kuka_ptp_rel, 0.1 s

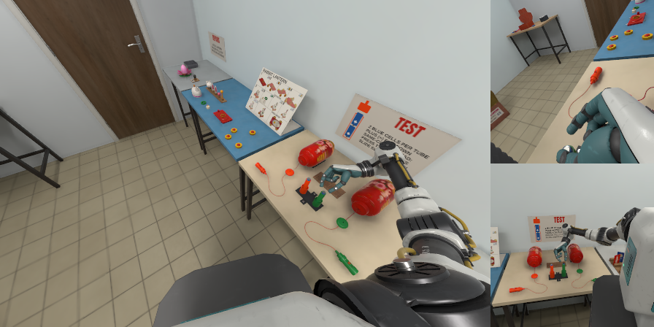R joints 17 55 61 115 -100 -27, 357 -421 131, -43 73 -54, 86 50 0, 11, tips 15 28 125, 15 65 126, 7 43 69, -9 42 60, -21 40 55. Torso joints 391. Base. Camera 74 -23 691, 64 -14 -76, -21 -98 0

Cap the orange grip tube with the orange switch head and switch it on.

PTP_REL {A1 2.56, A2 -1.29, A3 0.93, A4 -1.75, A5 -0.95, A6 -3.18}
GRIP(22.4)
SET_ring({ring_x 0.0, ring_y 0.9, ring_z 1.2})
SET_little({little_x -0.2, little_y 0.6, little_z 1.2})
